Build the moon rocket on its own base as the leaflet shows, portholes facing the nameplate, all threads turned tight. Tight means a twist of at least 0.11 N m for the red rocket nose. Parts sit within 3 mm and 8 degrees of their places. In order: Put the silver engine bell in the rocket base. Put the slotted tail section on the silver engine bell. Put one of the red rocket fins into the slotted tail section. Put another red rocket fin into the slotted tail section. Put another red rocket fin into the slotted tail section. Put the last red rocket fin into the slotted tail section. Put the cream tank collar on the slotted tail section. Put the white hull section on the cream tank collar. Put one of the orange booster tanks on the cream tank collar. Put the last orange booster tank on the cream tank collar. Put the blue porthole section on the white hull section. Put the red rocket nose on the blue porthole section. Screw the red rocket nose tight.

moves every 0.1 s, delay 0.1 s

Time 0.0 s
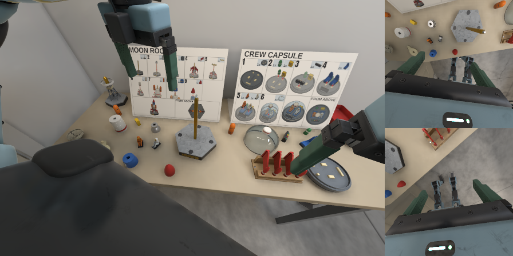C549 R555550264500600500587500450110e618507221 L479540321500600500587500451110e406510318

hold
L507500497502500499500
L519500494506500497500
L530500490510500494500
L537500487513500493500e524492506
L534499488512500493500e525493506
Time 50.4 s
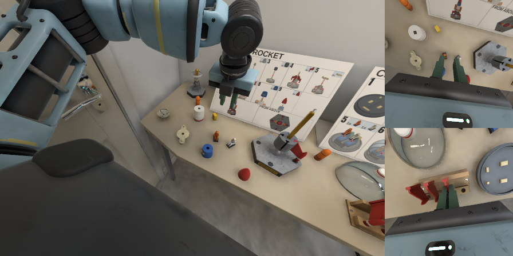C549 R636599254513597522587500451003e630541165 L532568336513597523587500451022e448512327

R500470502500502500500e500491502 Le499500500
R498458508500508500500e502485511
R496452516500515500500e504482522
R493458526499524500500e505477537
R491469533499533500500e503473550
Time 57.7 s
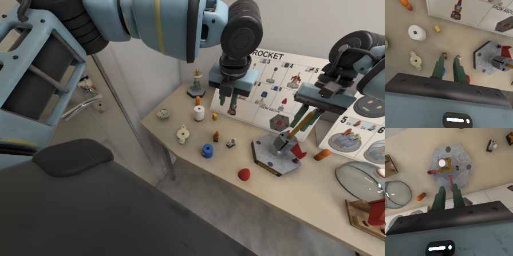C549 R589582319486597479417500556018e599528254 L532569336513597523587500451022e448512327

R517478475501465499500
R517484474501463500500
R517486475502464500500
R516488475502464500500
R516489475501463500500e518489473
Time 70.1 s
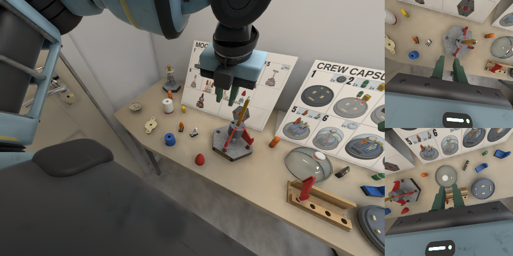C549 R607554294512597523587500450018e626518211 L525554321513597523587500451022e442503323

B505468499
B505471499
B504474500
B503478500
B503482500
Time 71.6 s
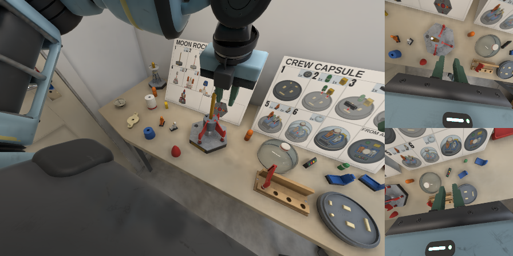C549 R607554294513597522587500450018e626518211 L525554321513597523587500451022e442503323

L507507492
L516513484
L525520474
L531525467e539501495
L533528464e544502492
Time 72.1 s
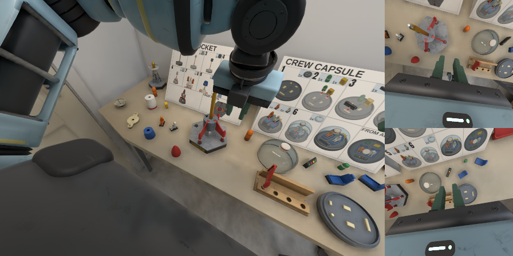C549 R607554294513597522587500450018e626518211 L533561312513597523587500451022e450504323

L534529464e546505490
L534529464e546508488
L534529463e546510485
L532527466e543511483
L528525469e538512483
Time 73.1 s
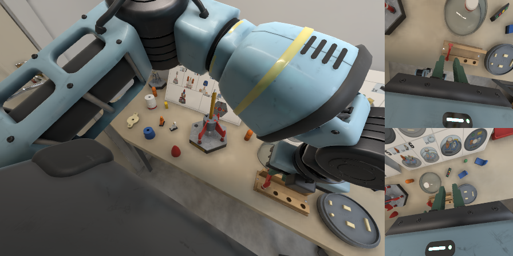C549 R607554294513597522587500450018e626518211 L559586284512597523587500451022e489512310

hold
hold
L502513504500499500500
L503525507500498500500
L503528507
L502524505
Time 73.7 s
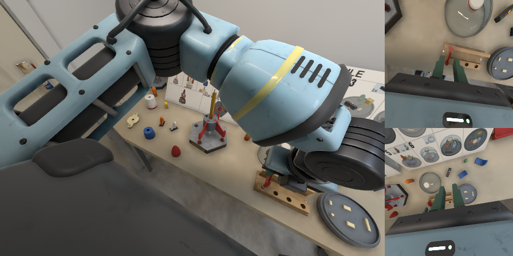C549 R607554294513597522587500450018e626518211 L560593286512597523588500452022e490515311

L501514502
L500504501
hold
L500500500500499500478
hold
hold
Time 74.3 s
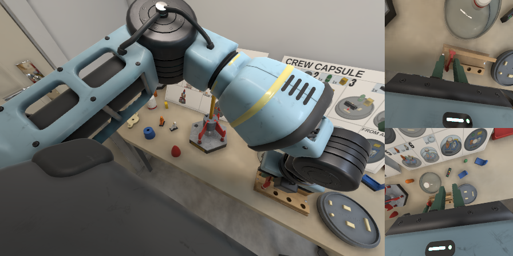C549 R607554294513597523587500450018e626518211 L561598287512597523588500453022e492519312

hold
hold
hold
L497487502500503500500e492489502
L491476505500507500500
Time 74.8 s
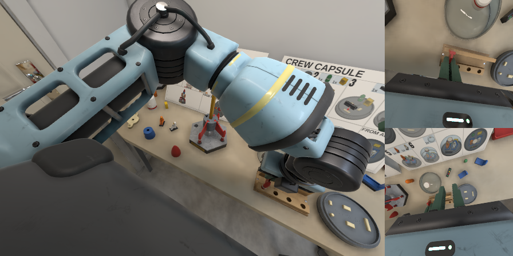C549 R607554294513597522587500450018e626518211 L561598287512597523588500453003e492519312

L473477514500518500500
L457483522500530500500
L449486526499535500500e431496532
L448487526499536501500e427499526
L448487525500536500500e424506520
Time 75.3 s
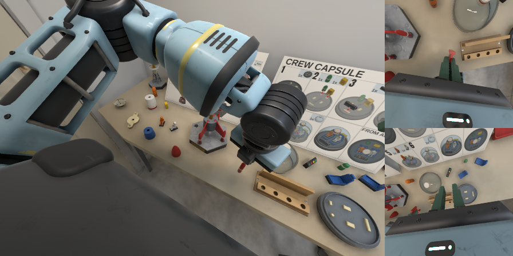C549 R607554294513597523587500450018e626518211 L544587295521596516562500422003e468514323

L448487525500536500500e423510513
L449488525500536500500e426518507
L450488525500535500500e430533504
L451489526500535501500e440542500
L453489530500535501500e450543496
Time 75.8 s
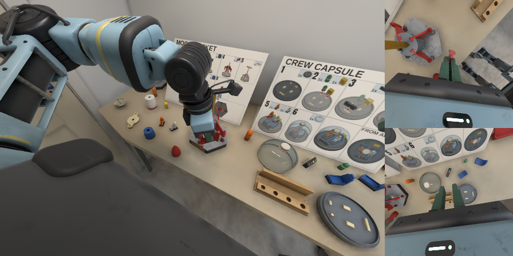C549 R607554294513597523587500450018e626518211 L513580311527596498492500400003e427523330

L471492540500532501500e473529497
L492495551500528501500
L510498553500522501500
L519500549501516500500
L520505533501510500500
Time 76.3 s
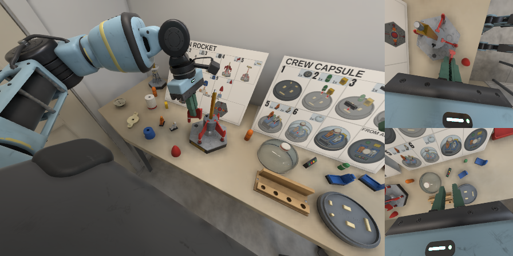C549 R607554294513597523587500450018e626518211 L506576335521596484443499418003e417536330

L517510516501505500500
L511509505501502500500
hold
hold
hold
hold
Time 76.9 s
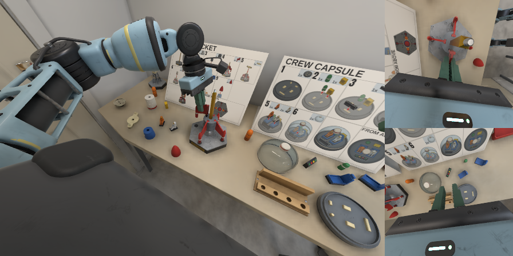C549 R607554294513597522587500450018e626518211 L512579341520597484437500422003e426538332

L501501500
L501503500500499500500
L500505500500498500500
L500506500
L500506500
L500506500
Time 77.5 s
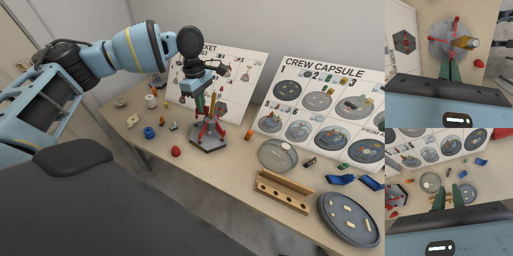C549 R607554294513597522587500450018e626518211 L512581341520597484439500421003e426538332

L500505500
hold
hold
L500501500
L500507500
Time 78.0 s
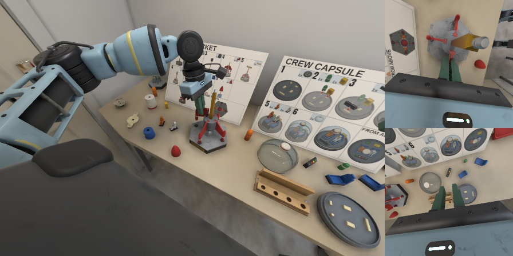C549 R607554294513597522587500450018e626518211 L512583341520597484439500421003e426539332

L500515500
L500518500
L500516500
L500513500
L500510500
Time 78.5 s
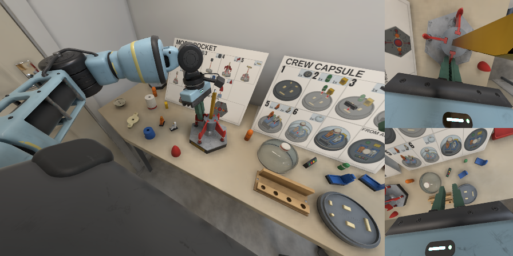C549 R607554294513597522587500450018e626518211 L512590342520597484439500421003e426543332

L500505500
hold
hold
L500502500500500501515
hold
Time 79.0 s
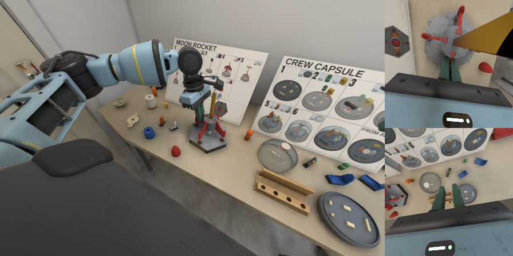C549 R607554294513597523587500450018e626518211 L512592342521597484439500421005e425544333

L500501500500500500500
hold
L499494500
L498483501
L491474503499496499540
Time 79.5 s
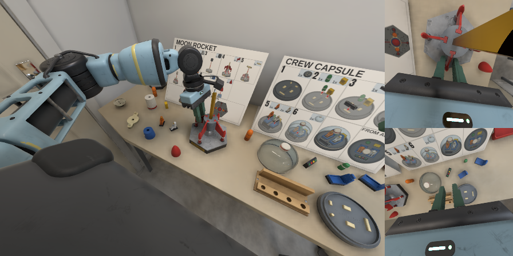C549 R607554294513597522587500450018e626518211 L512591342520597484439500421018e425544332

L476473505498486497540
L462482506497477495540e452493486
L453497506497471493538
L449508506497469493500
L448513506498468492500
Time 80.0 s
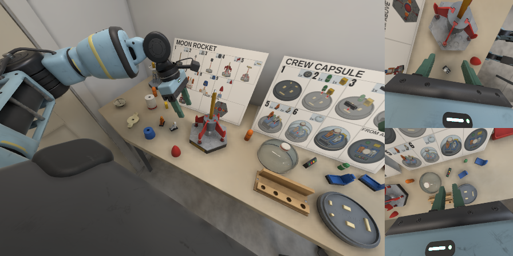C549 R607554294513597523587500450018e626518211 L494583345534594490472500404072e406541326

L449512506499467492500
L448512507500468492500
L447512508501468492500
L447512508502468492500
L447512508504468493500
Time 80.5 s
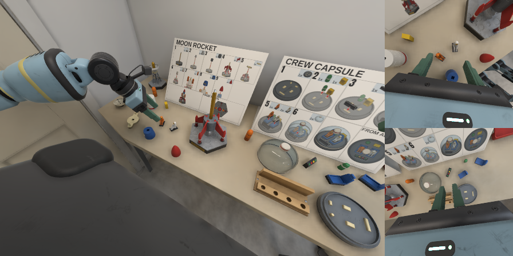C549 R607554294512597523587500450018e626518211 L465590349547587516534500406074e375544302

L445512508505468494500e472495448
L446512508505468494500e478497451
L450511508505470494500e483497456
L458510507504476496500e491498470
L472511507503484498500
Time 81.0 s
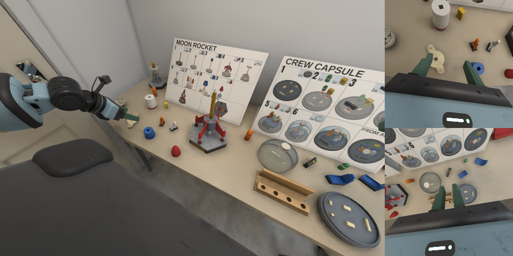C549 R607554294512597522587500450018e626518211 L436596353537579550581500441074e361542275

L486510507502491499500
L495507504501496500500
hold
hold
hold
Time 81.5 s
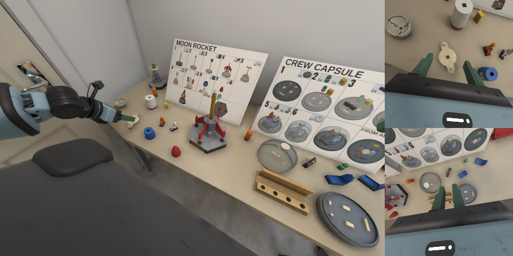C549 R607555294513597522587500450018e626519211 L430600356532577556587500451074e360542271

L500500500
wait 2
L503512505500498500500
L505523511
L507524513500499500500
L506520511
L503512506
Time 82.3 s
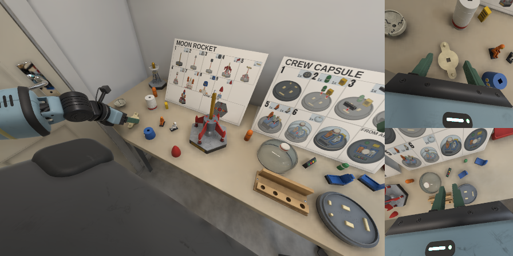C549 R607555294513597522587500450018e626519211 L432606359530577556588500453074e361543278

hold
hold
L500500500500499500473
hold
hold
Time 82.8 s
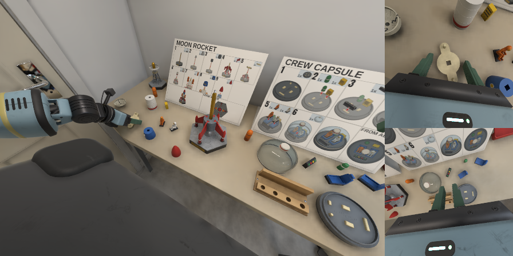C549 R607555294513597523587500450018e626518211 L433611361530577557589500453066e363544281

hold
hold
hold
L501485500500501500500
L502469500500502500500
L509456498500506500500e498500493
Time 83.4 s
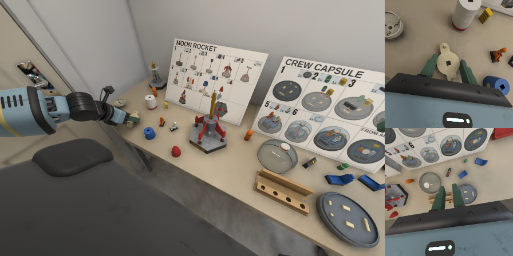C549 R607555294513597522587500450018e626519211 L433606361530577557588500453053e362543280

L519449496500512500500e499501497
L532451493500520500500e503501508
L543458489500528500500e508500519
L550465487500533500500e512501529
L554470485499536500500
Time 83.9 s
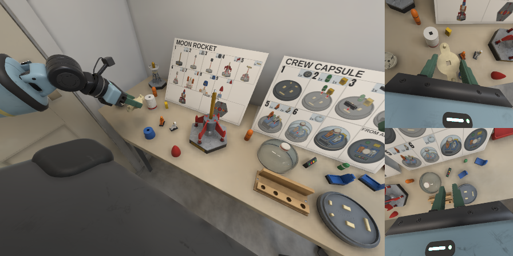C549 R607554294513597523587500450018e626518211 L449581357548577542566500424053e363543282

L555472484500537500500
L554472484500537499500
L553472484500537499500
L553471483500537500500
L552471483500536500500e549489547
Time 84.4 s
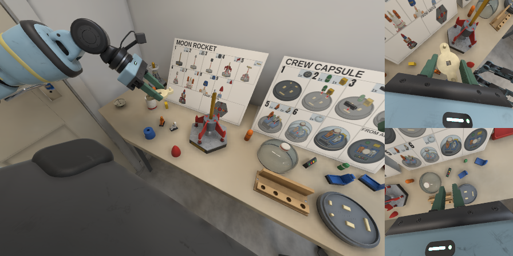C549 R607554294513597522587500450018e626518211 L479565348564577500500500400053e377542305

L550472484500536500500
L550472484500537500500
L549472484500536500500
L546474485500534500500e571485526
L541478486500531500500e569484517
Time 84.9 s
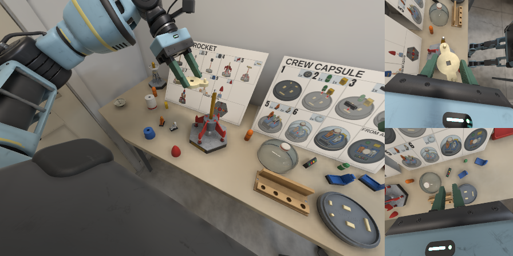C549 R607554294513597522587500450018e626518211 L506549338549577459436500424053e411536328

L534489489500526500500e559490510
L527502492500521500500e547498506
L516514495500512499500e525504503
L506519498500505499500
L500513500
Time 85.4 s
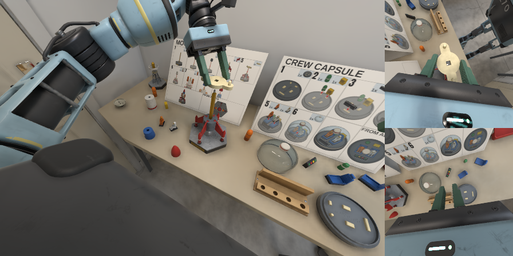C549 R607555294512597522587500450018e626518211 L520547334530577443412500453053e438532333

hold
hold
hold
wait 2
L500501499
L499503499
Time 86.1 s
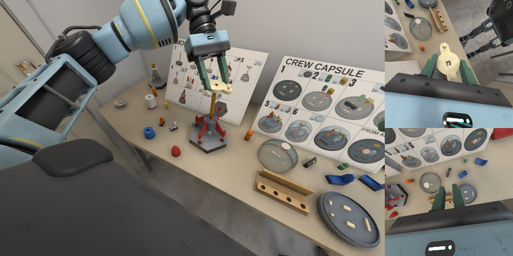C549 R607554294513597522587500450018e626518211 L521550334529577443411500454053e438533333

L499505499
L500506500
L500505500
L500505500
L500505500
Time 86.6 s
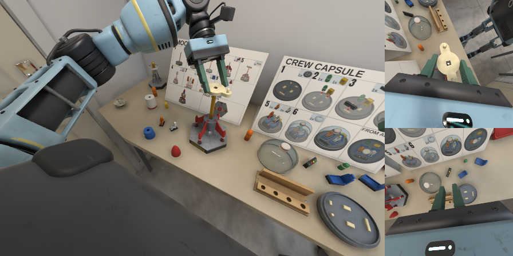C549 R607554294513597522587500450018e626518211 L520553333530576443411500454053e438535333

L500505500
L500505500
L500505500
L500504500
L500502500
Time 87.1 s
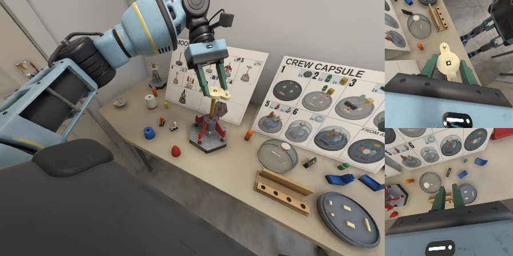C549 R607554294513597522587500450018e626518211 L520556333529577443411500454053e437536333

hold
hold
L500507499
L500520499
L500532499
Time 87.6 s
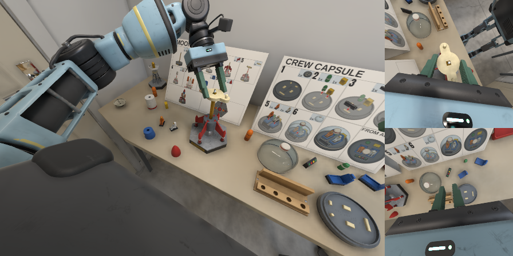C549 R607554294513597523587500450018e626518211 L520557333530577443411500454053e437537334

L500540499
L500540499
L500536499
L500529499
L500519499
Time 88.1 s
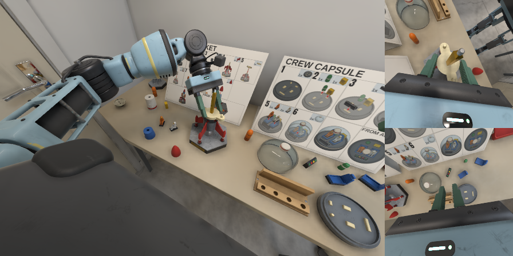C549 R607554294513597522587500450018e626518211 L520577333530577443411500454053e434548333

L500510499
L500504499
hold
hold
L500500500
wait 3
L500500500500500500517
hold
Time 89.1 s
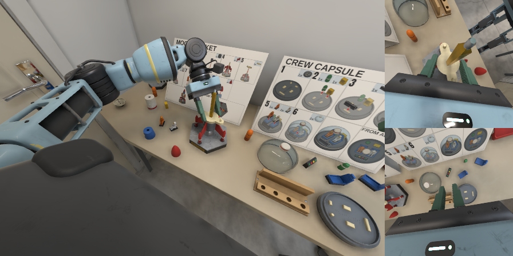C549 R607554294513597522587500450018e626518211 L520582334530576443411500454053e434550333

hold
hold
L498497503
L493489511500499501500
L483486520501493501500
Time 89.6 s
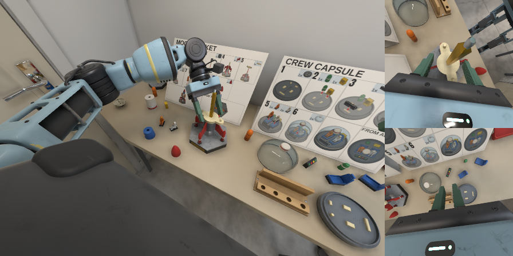C549 R607554294513597522587500450018e626518211 L520581334530576443411500454070e434550333

L469492528503480502503
L456501532504470503500e443496489
L450507533504465504500e436495482
L449509532503464504500e440494478
L449509532503464505500
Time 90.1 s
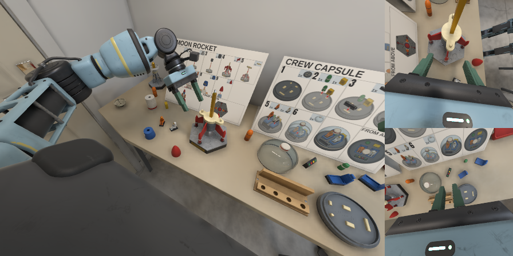C549 R607554294513597523587500450018e626518211 L502579349546581463437500422073e412547329

L449509533502463506500
L447510533501463506500
L446510533501464505500
L446510532500464506500
L447509531499464506500
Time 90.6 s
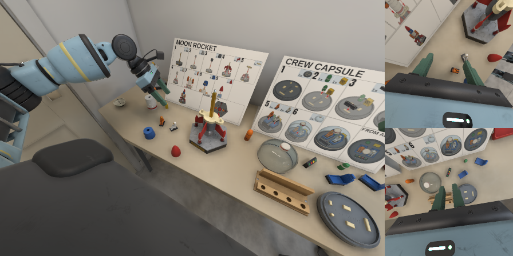C549 R607554294513597523587500450018e626518211 L473584367550586501503499400073e388546315

L448509530499465505500
L456509525499471504500
L471511518499480503500
L485511511499488502500
L495506505
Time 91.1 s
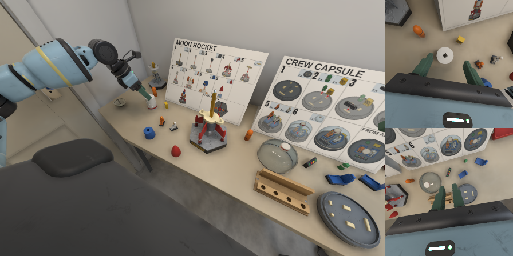C549 R607554294513597523587500450018e626518211 L449589381537590523554499416073e381545309

hold
L500500500
hold
hold
L505510502e503498504
L510520504
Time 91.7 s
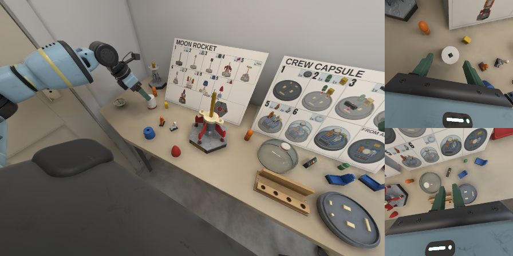C549 R607554294513597522587500450018e626518211 L447592383534591525560499420073e381546309

L510522505501500501500
L508520505
L504512503
hold
hold
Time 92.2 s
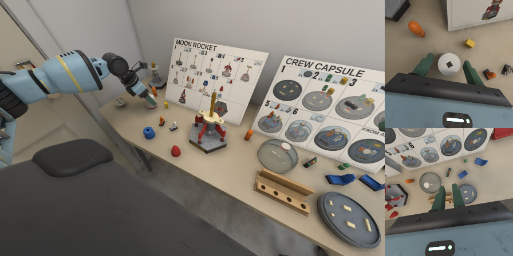C549 R607554294513597522587500450018e626518211 L451601385533591526560501420073e384547312

L500500500500500500469
L500500500
hold
hold
hold
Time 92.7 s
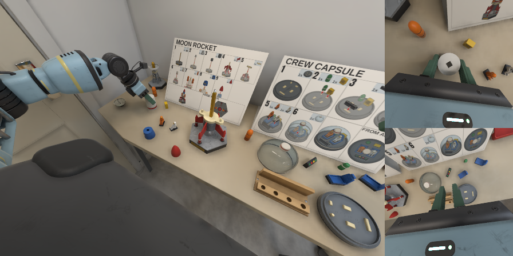C549 R607554294513597522587500450018e626518211 L451601385533591526560501420047e384547312

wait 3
L502488498
L506476495500501500500
L519469488500504500500
L531467479500506500500
L537465475500507500500
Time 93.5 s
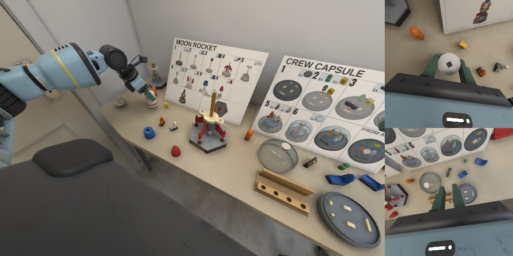C549 R607554294513597522587500450018e626518211 L455592383534591525558501419047e384545312

L537465474500507499500
L537466473499508499500
L537466473499508500500e517489513
L538465474500507500500e521486515
L537465474500507500500e521486514
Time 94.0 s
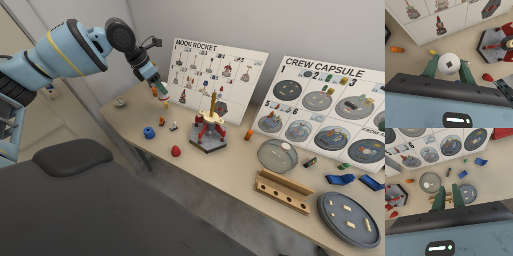C549 R607554294513597522587500450018e626518211 L475574368537591519546500411047e391542317

L536466474500508500500
L537465474500508500500
L537466473499507500500
L537465474500507499500
L537466474500508499500e533479510
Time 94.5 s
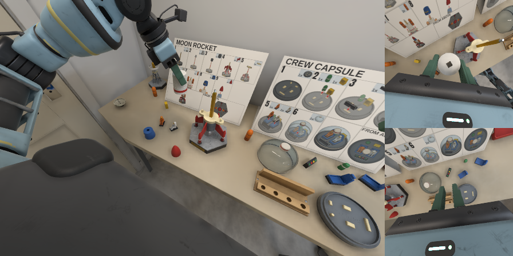C549 R607554294513597522587500450018e626518211 L495554353539591514533500406047e405534325

L537466474500508500500
L534468476500507500500
L531473478500506500500
L526485481500505500500
L521498484500504499500
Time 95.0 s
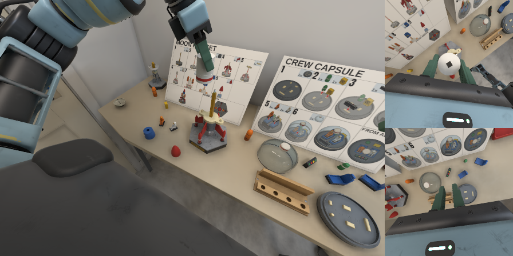C549 R607554294513597522587500450018e626518211 L513538340540591509521500402047e424523330

L513511491500503499500
L505518497e498505501
L500513499
hold
hold
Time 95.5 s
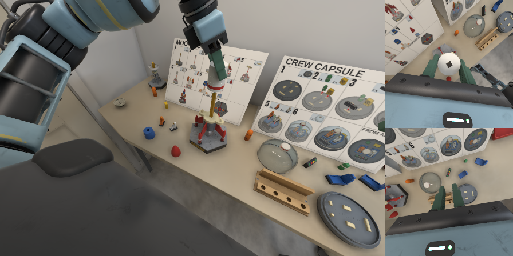C549 R607554294513597522587500450018e626518211 L521541335541591507515500401047e428524330

hold
hold
L500500501
L500502501
L500504501
L500505501
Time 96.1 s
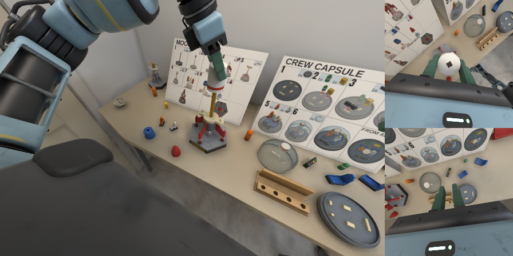C549 R607554294513597522587500450018e626518211 L521542335541591507515500401047e427524330

L500505500
L500505500
L500505500
L500505500
L500505500
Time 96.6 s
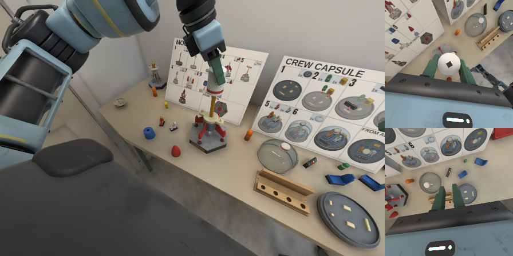C549 R607554294513597522587500450018e626518211 L521545335541591507516500401047e427526331

L500505500
L500504500
hold
L500501500
hold
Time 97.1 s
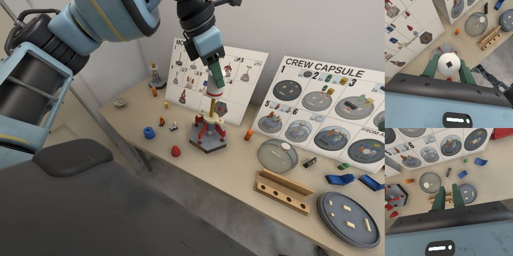C549 R607554294513597522587500450018e626518211 L521547335541591507516500401047e426527331

hold
L499501500
L499512499
L500524499
L499533500
L499537500
